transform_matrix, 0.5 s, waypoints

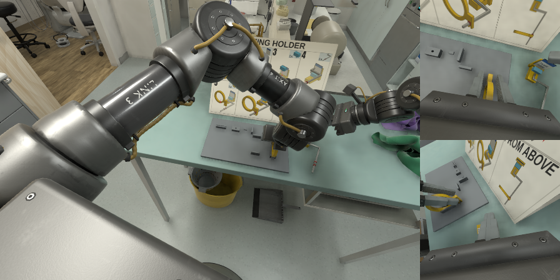R 703 -104 69, 8 71 -70, 99 -11 0, 0. L 609 5 45, 60 12 -79, 20 -98 0, 28. Camera 118 32 547, 59 27 -76, 42 -91 0
right matrix: 0.076 0.994 0.080 0.703 0.696 -0.110 0.710 -0.104 0.714 0.002 -0.700 0.069; gripper: 0.000
left matrix: 0.775 0.204 0.599 0.609 0.164 -0.979 0.121 0.005 0.611 0.005 -0.792 0.045; gripper: 0.028

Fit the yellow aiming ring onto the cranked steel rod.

right matrix: 0.080 0.994 0.075 0.703 0.703 -0.110 0.703 -0.104 0.707 -0.003 -0.707 0.062
left matrix: 0.776 0.203 0.597 0.610 0.164 -0.979 0.121 0.004 0.609 0.004 -0.793 0.044; gripper: 0.000
